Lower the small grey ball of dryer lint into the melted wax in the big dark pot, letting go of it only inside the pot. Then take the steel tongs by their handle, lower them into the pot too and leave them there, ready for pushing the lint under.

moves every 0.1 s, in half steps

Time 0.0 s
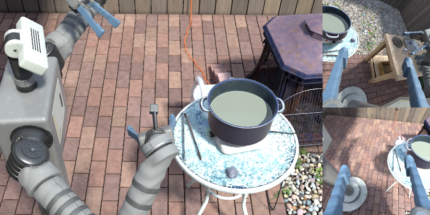C545 R493760488488553584596485523124e463789394 L456728570571554455471465411124e430748658

L500500500500500500460
L509506498500500500460
L519514497502500501460
L541528495
L560542492503498503465
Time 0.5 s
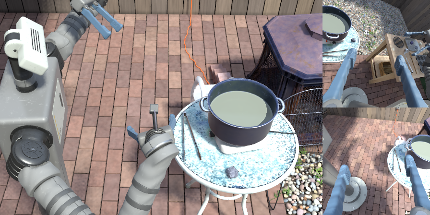C545 R493760488488553584596485523124e463789394 L459730569571554456471465411089e431750658

L580558489505496504500
L594572485507496504500
L599580482507496504500
L600586482507496504500
L599588480507496504500
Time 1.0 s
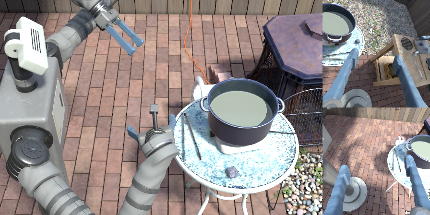C545 R493760488488553584596485523124e463789394 L481747566570559461475469408080e435759657

L599590480507496504500
L597594479507496506500
L593596478507496506500
L589598477507496504500
L588600477509496505500
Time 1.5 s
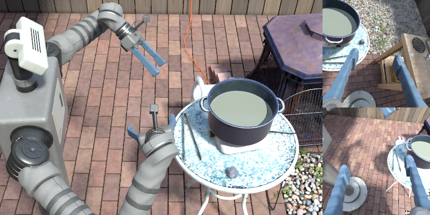C545 R493760488488553584596485523124e463789394 L501767561568564466478473406080e442769653

L586604476509496505500
L582606475509494505500
L578606474509494505500
L576608472509494507500
L575610471509496507500
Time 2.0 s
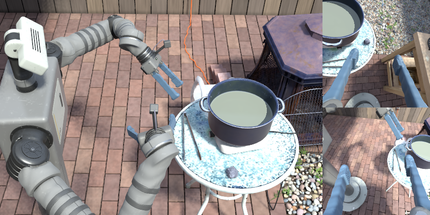C545 R493760488488553584596485523124e463789394 L517788556566569472482478404080e451779647

L572612472509496507500
L568614471511496505500
L566614471511494505500
L565614468511494505500e536526454
L562616470509494507500e535510456
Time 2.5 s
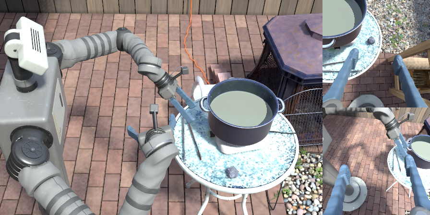C545 R493760488488553584596485523124e463789394 L533815549563575480487485402080e458788637

L564616470509494505500e537498456
L564616470509496505500e539500451
L564614470509496505500e541500443
L564614470509496507500e541508435
L566614473510494507500e541508428
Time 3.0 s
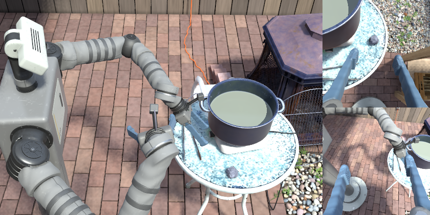C545 R493760488488553584596485523124e463789394 L546840542560579487491491401080e467788626

L568614473510494507500e542504423
L569612478509494505500e539510420
L570610480509496505500e532520415
L564602485507496504500e528518416
L560590488507496504500e522520421
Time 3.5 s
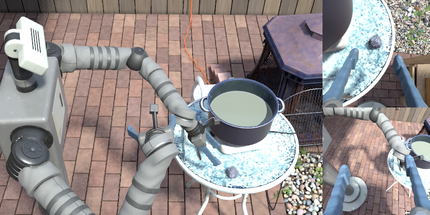C545 R493760488488553584596485523124e463789394 L560864538556583495494498400080e474792608

L548568493505496504500
L537550496
L523530498502498501500
hold
L504504499
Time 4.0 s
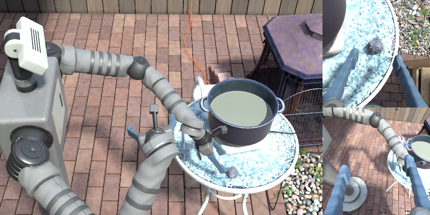C545 R493760488488553584596485523124e463789394 L566873537555584498496500400080e476795598

hold
hold
hold
L510512501
L521528500
L538550498
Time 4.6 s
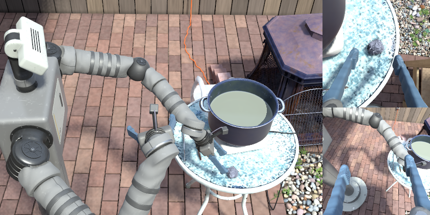C545 R493760488488553584596485523124e463789394 L568875537555584498496500400080e476796596

L548566499
L552570500
L548566499501500498460
L538552498501500498460
L527538499501500498460
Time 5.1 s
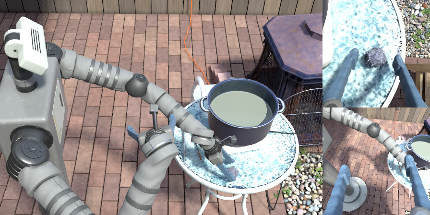C545 R493760488488553584596485523124e463789394 L578888537555584498496500400080e476804579

L515522500
L508510502501500498460
L502502501500500500477
hold
L500500500500500500500
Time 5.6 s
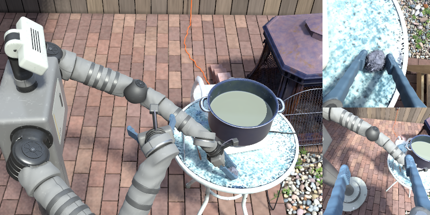C545 R493760488488553584596485523124e463789394 L580891537555584498496500400040e475806574

hold
hold
hold
L500484500
L501466498
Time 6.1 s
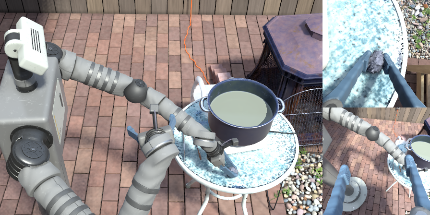C545 R493760488488553584596485523124e463789394 L580890537555583498496500400021e475806575

L501434498
L500412494
L498388493
L498374491
L496364491501500502500
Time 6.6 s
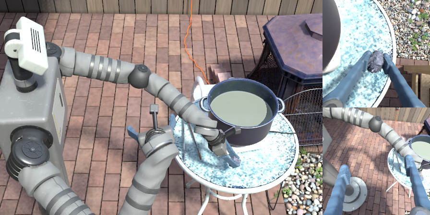C545 R493760488488553584596485523124e463789394 L580868536556583498496500400021e479795585

L496362493
L498362493499500504500
L498362493
L501362498
L501364504501500502500
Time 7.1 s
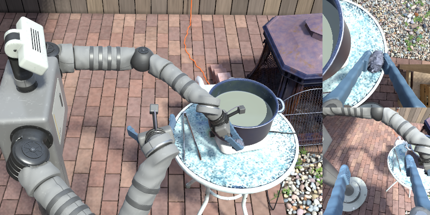C545 R493760488488553584596485523124e463789394 L579838534554584498496500400021e481778591

L508374529
L517390559501500502500
L526420594
L530452614499500502500
L533484626
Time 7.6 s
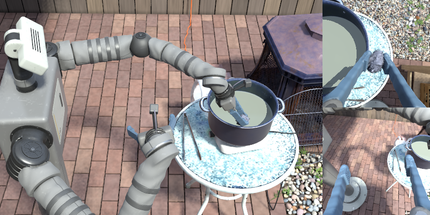C545 R493760488488553584596485523124e463789394 L584820551553585498496500400021e481766598

L537508629499500502500
L535540620
L534568603
L528594572
L521606543500500500500
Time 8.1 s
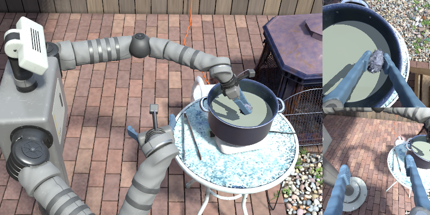C545 R493760488488553584596485523124e463789394 L591831573552585498496500400021e479772605

L513604520
L510590509502500501500
L505568504
L504548499
L502526501500500500500
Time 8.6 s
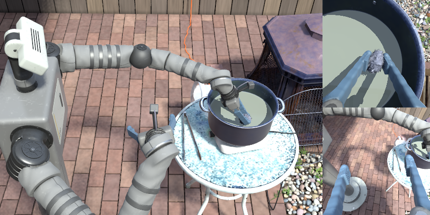C545 R493760488488553584596485523124e463789394 L592848574552586498496501400021e479781600

hold
hold
hold
L501500498500500500540
L501500498500500500540
L500500500500500500540
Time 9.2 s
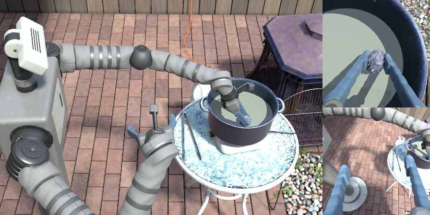C545 R493760488488553584596485523124e463789394 L592849574551586498496500400027e479782599

L500498500500500500540
L500498500500500500522
hold
L500500500
hold
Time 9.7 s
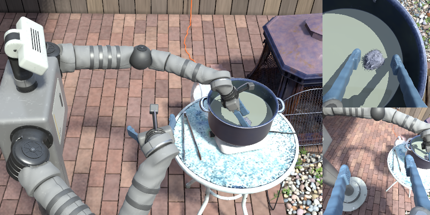C545 R493760488488553584596485523124e463789394 L592848574551586498496500400070e479782599

L500498500
L498484499
L496464501
L489436501
L482412505500502500500
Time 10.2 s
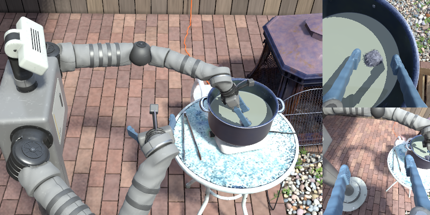C545 R493760488488553584596485523124e463789394 L591841574552586498496500400070e479779602

L469394514500506500500
L449392527498512499500
L427412546498522499500
L407438563496530499500
L394466574496538499500
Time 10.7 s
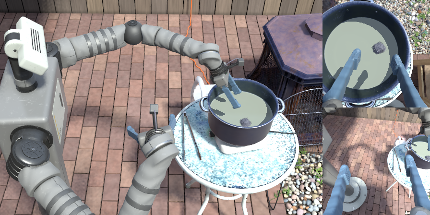C545 R493760488488553584596485523124e463789394 L578822583552585490482500402070e471769623

L388484581496540499500
L386496582496542499500
L385500584494542498500
L385502584494542498500
L385500584495542496500
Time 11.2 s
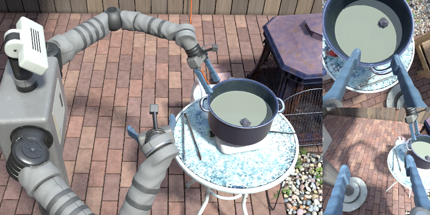C545 R493760488488553584596485523124e463789394 L556821599549583475456498410070e448771649

L386502582497542497500
L388504583497544497500
L391516578496546499500
L400530570494548498500
L417552553495548496500
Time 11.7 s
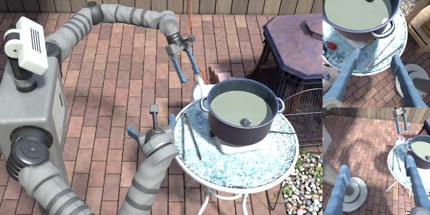C545 R493760488488553584596485523124e463789394 L532823615540581458430498429070e425772663

L438574537495548496500
L463598514495548496500
L485618496497546497500
L501630482497546497500
L510634472497542497500
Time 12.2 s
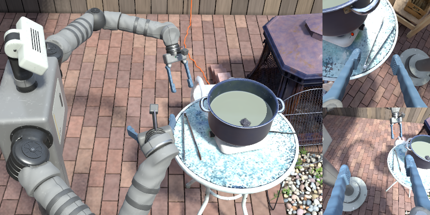C545 R493760488488553584596485523124e463789394 L525847618523578442408498460070e426780661

L514632471497540497500
L514624471497536495500
L513608475499532496500
L510590478499526496500
L509566484499520498500
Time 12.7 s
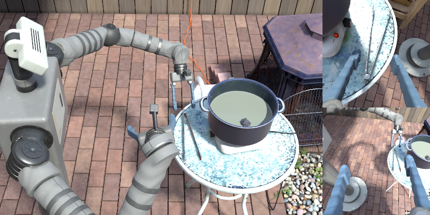C545 R493760488488553584596485523124e463789394 L527871612510576436401499484070e441792650

L505548489501514498500
L504526495
hold
hold
L500500500500500500500
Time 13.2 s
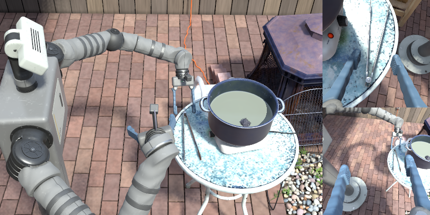C545 R493760488488553584596485523124e463789394 L528875611507577436401500489070e445796646

hold
hold
hold
L502512492
L505524481
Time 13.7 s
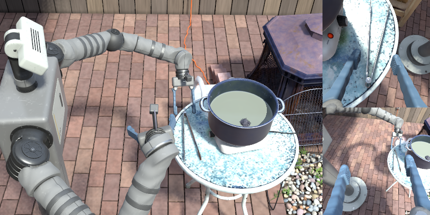C545 R493760488488553584596485523124e463789394 L528876611507576436401500489070e446796646

L510544465
L515556454
L516562450500502500500
L515556454500502500460
L510546463502500501460
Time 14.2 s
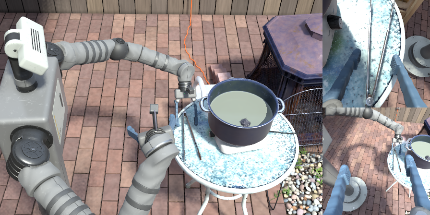C545 R493760488488553584596485523124e463789394 L531888601506576436401499490070e451802638

L508532473502500499460
L504520485
L502510494500500500460
L500504500500500500490
L500500500500500500491
